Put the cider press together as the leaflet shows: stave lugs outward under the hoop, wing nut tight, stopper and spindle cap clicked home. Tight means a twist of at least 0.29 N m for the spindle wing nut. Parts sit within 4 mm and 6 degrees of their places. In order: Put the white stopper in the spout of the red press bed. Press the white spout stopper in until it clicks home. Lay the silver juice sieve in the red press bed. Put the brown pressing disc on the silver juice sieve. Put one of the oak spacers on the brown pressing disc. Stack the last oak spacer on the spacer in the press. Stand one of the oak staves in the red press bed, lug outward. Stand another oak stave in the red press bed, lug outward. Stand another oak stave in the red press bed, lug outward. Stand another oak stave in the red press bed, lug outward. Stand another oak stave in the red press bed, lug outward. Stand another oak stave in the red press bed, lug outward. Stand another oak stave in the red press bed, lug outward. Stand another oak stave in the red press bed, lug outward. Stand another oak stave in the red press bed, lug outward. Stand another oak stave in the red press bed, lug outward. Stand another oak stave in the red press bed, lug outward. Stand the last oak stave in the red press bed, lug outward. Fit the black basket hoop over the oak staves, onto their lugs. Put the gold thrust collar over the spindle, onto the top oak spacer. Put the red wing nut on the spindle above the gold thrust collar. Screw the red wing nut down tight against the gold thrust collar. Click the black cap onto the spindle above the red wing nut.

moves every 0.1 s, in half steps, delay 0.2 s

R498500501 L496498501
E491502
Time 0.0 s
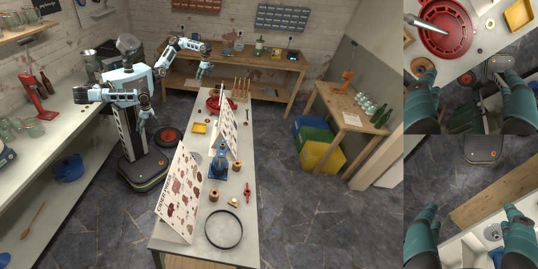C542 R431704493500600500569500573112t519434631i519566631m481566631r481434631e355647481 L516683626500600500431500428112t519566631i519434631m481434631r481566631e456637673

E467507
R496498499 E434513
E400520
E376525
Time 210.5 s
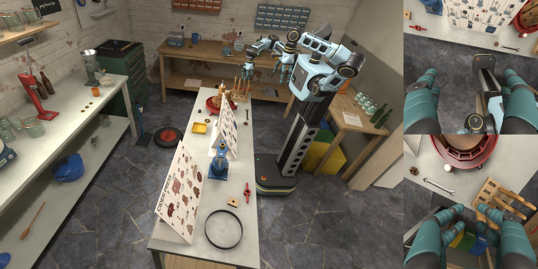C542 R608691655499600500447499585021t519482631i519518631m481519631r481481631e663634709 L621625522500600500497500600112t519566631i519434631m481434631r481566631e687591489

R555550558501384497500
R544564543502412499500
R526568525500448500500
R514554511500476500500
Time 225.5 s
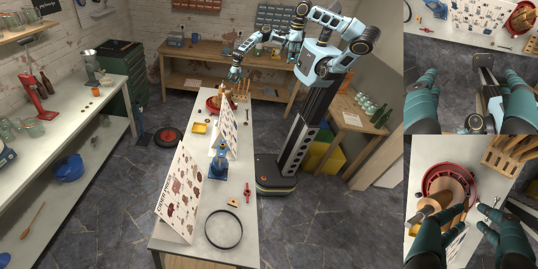C542 R577691635500600502595499532021t519481631i519519631m481519631r481481631e631610679 L621597522500600500497500600112t519566631i519434631m481434631r481566631e687563489

R526496590500370500500
R526498590499372498500
R526500590501370497500
R525502590501370497500
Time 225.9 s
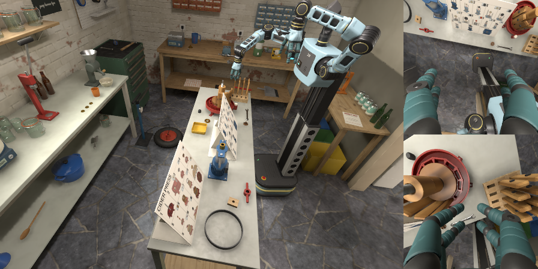C542 R582690653499600501535500594021t519481631i519519631m481519631r481481631e642610694 L621597522500600500497500600112t519566631i519434631m481434631r481566631e687563489

R525504590500370500500
R525508590500372500500e545508538
R525514588500372500500
R525522588502372499500
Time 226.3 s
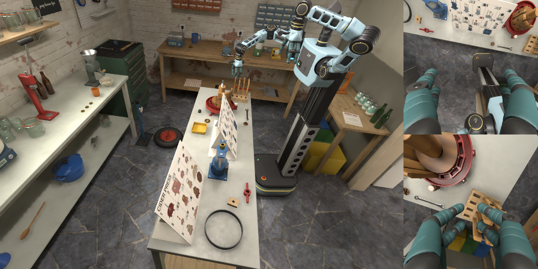C542 R586691669499600500458500591021t519481631i519519631m481519631r481481631e651612703 L621597522500600500497500600112t519566631i519434631m481434631r481566631e687563489

R525538582502380499500
R522554572502392499500
R516564550502424499500
R509564527502458499500
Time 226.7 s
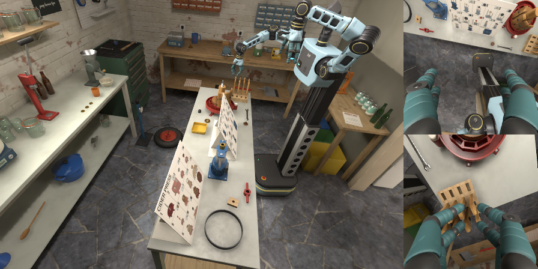C542 R589696682499600499411500545021t519481631i519519631m481519631r481481631e657614707 L621597522500600500497500600112t519566631i519434631m481434631r481566631e687563489

R504546509
hold
R503506496
hold
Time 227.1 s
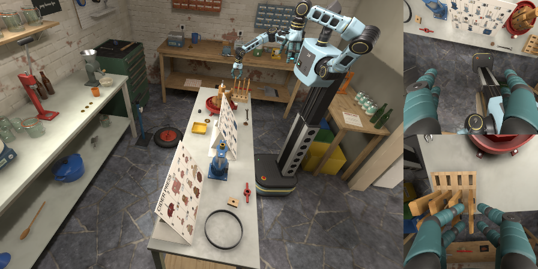C542 R591706688500600500402500521021t519481631i519519631m481519631r481481631e657618707 L621597522500600500497500600112t519566631i519434631m481434631r481566631e687563489

hold
hold
R502498499
hold
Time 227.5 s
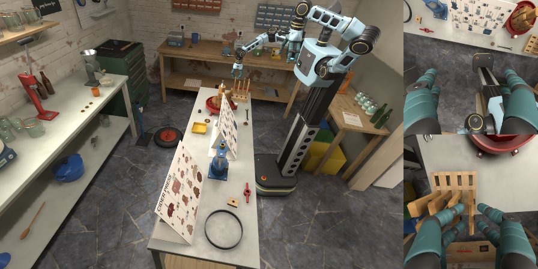C542 R591707687500600500402500521021t519481631i519519631m481519631r481481631e657618707 L621597522500600500497500600112t519566631i519434631m481434631r481566631e687563489

hold
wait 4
R501498497
hold
hold
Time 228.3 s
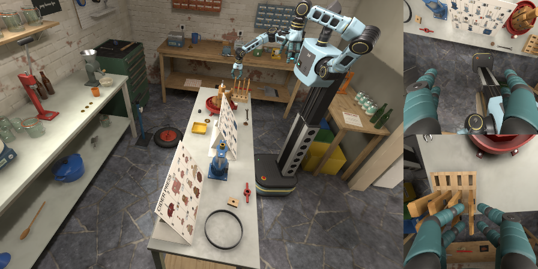C542 R591707687500600500402500521021t519481631i519519631m481519631r481481631e657618707 L621597522500600500497500600112t519566631i519434631m481434631r481566631e687563489

R504498498
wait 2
R502514499
R502530499500498500500
R503540496e481508489
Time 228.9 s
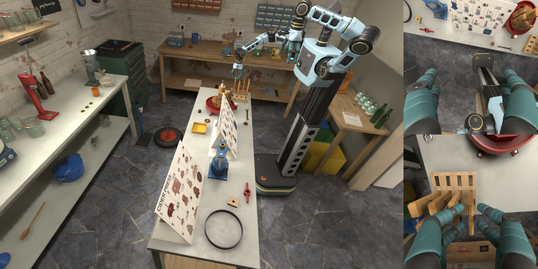C542 R591707687500600500402500521021t519481631i519519631m481519631r481481631e657618707 L621597522500600500497500600112t519566631i519434631m481434631r481566631e687563489

R503538496e486506489
R503524496
hold
hold
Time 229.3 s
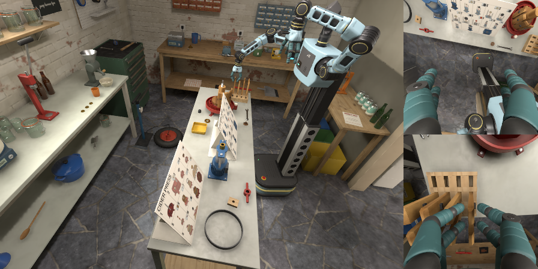C542 R591714687500600500402500520021t519481631i519519631m481519631r481481631e655620705 L621597522500600500497500600112t519566631i519434631m481434631r481566631e687564489

R502498499
hold
Rt500506500i500494500m500495500r500504500
hold
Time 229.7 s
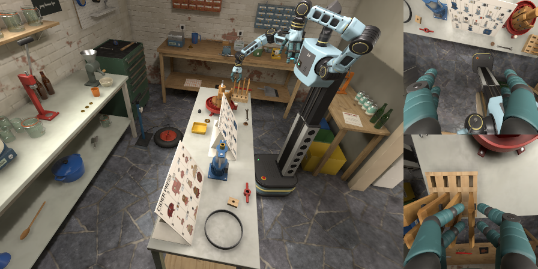C542 R591714687500600500402500520021t519481631i519519631m481519631r481481631e654620705 L621597522500600500497500600112t519566631i519434631m481434631r481566631e687563489

Rt500506500i500494500m500495500r500504500
Rt500506500i500494500m500495500r500504500
Rt500506500i500494500m500495500r500504500
Rt500500499i500499499m500495500r500504500
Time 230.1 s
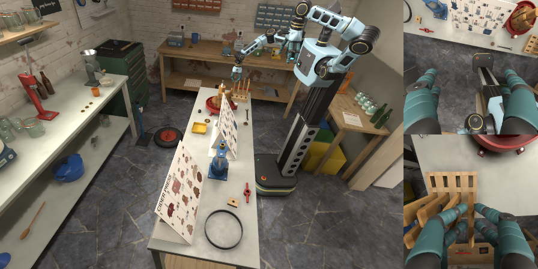C542 R590714687500600500402500520010t519488631i519513632m481514631r481485631e654620705 L621597522500600500497500600112t519566631i519434631m481434631r481566631e687563489

Rt500503498i500495498m500497499r500502499
Rt500507497i500490495m500493496r500507497
Rt500510496i500486494m500489494r500511495
Rt500507497i500488495m500491496r500509496
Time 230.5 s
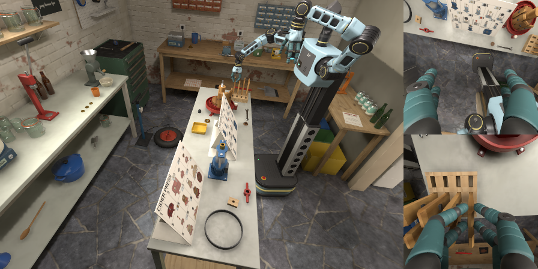C542 R591714687500600500402500520007t519489631i519512632m481512631r481487631e654620705 L621597522500600500497500600112t519566631i519434631m481434631r481566631e687563489

R502494499
R504478498t500506498
R503456496500504500500r500509497
R498432487500520500500i500488495m500491496r500510496
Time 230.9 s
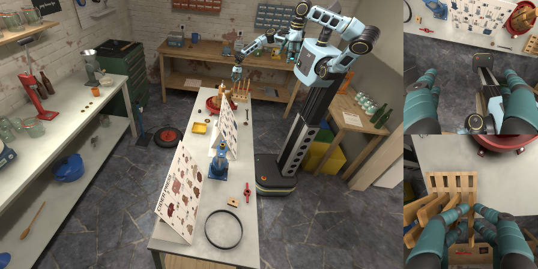C542 R590714687500600500402500520005t519490631i519512631m481511631r481487630e654620705 L621597522500600500497500600112t519566631i519434631m481434631r481566631e687563489

R493418472500544500500t500507497i500487495m500490496
R486412453500576500500t500508496i500486494m500488495r500511495
R482414437500600500500t499509497r500512495e480468486
R478416428500616500500t499508497
